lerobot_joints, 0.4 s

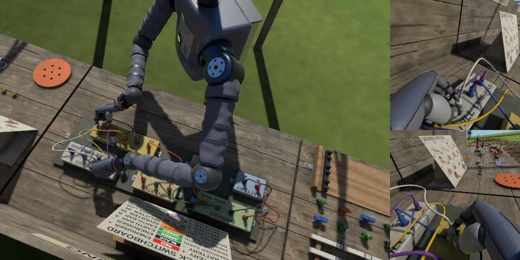R joints 28 10 -70 91 -24 -74 130, 532 59 75, 47 49 -73, 76 -65 6, 1, tips 15 37 123, 16 59 126, 6 45 63, -10 43 56, -21 42 51. L joints 47 56 -83 94 -4 -20 132, 583 215 86, 27 -63 -72, -94 -34 -6, 1, tips 15 -35 124, 16 -59 125, 7 -43 68, -10 -40 60, -21 -39 54. Torso joints 853. Base. Camera 378 626 1081, -23 -37 -90, -93 36 9
{"right_j1.pos": 28.5, "right_j2.pos": 9.7, "right_j3.pos": -70.3, "right_j4.pos": 91.0, "right_j5.pos": -24.1, "right_j6.pos": -73.5, "right_j7.pos": 130.3, "right_grip.pos": 1, "right_thumb_x.pos": 15.4, "right_thumb_y.pos": 36.7, "right_thumb_z.pos": 123.3, "right_index_x.pos": 16.1, "right_index_y.pos": 59.3, "right_index_z.pos": 125.8, "right_middle_x.pos": 6.4, "right_middle_y.pos": 45.1, "right_middle_z.pos": 63.2, "right_ring_x.pos": -9.7, "right_ring_y.pos": 42.8, "right_ring_z.pos": 56.0, "right_little_x.pos": -21.5, "right_little_y.pos": 42.1, "right_little_z.pos": 51.2, "left_j1.pos": 46.6, "left_j2.pos": 56.0, "left_j3.pos": -82.9, "left_j4.pos": 94.1, "left_j5.pos": -4.3, "left_j6.pos": -20.2, "left_j7.pos": 132.5, "left_grip.pos": 1, "left_thumb_x.pos": 15.0, "left_thumb_y.pos": -35.3, "left_thumb_z.pos": 124.1, "left_index_x.pos": 16.3, "left_index_y.pos": -58.6, "left_index_z.pos": 125.3, "left_middle_x.pos": 6.8, "left_middle_y.pos": -43.4, "left_middle_z.pos": 68.3, "left_ring_x.pos": -9.8, "left_ring_y.pos": -40.1, "left_ring_z.pos": 60.5, "left_little_x.pos": -20.8, "left_little_y.pos": -39.3, "left_little_z.pos": 54.5, "t1.pos": 853.1, "forward.pos": 0.0, "left.pos": 0.0, "turn_left.pos": 0.0}

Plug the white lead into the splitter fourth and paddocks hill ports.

{"right_j1.pos": 28.5, "right_j2.pos": 9.6, "right_j3.pos": -70.3, "right_j4.pos": 90.2, "right_j5.pos": -23.9, "right_j6.pos": -73.2, "right_j7.pos": 130.3, "right_grip.pos": 0, "right_thumb_x.pos": 19.6, "right_thumb_y.pos": 70.4, "right_thumb_z.pos": 105.5, "right_index_x.pos": 23.8, "right_index_y.pos": 20.9, "right_index_z.pos": 103.7, "right_middle_x.pos": 6.4, "right_middle_y.pos": 45.2, "right_middle_z.pos": 63.3, "right_ring_x.pos": -9.8, "right_ring_y.pos": 42.5, "right_ring_z.pos": 56.1, "right_little_x.pos": -21.1, "right_little_y.pos": 42.0, "right_little_z.pos": 51.4, "left_j1.pos": 47.6, "left_j2.pos": 55.1, "left_j3.pos": -84.6, "left_j4.pos": 92.2, "left_j5.pos": -1.8, "left_j6.pos": -19.1, "left_j7.pos": 131.8, "left_grip.pos": 0, "left_thumb_x.pos": 20.0, "left_thumb_y.pos": -74.3, "left_thumb_z.pos": 103.1, "left_index_x.pos": 24.3, "left_index_y.pos": -20.4, "left_index_z.pos": 102.3, "left_middle_x.pos": 6.8, "left_middle_y.pos": -43.5, "left_middle_z.pos": 63.4, "left_ring_x.pos": -9.7, "left_ring_y.pos": -41.7, "left_ring_z.pos": 56.6, "left_little_x.pos": -21.1, "left_little_y.pos": -40.4, "left_little_z.pos": 51.8, "t1.pos": 852.8, "forward.pos": 0.0, "left.pos": 0.0, "turn_left.pos": 0.0}
